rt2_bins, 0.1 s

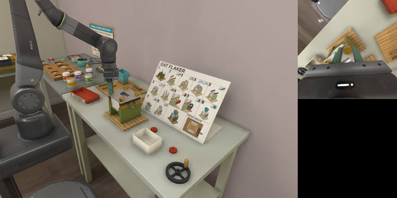R 405 -101 1021, 0 0 -100, 56 83 0, 33. Base. Camera -20 -872 1431, 59 66 -47, 76 -65 2

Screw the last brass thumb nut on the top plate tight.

0 128 128 128 128 128 83 198 128 128 128
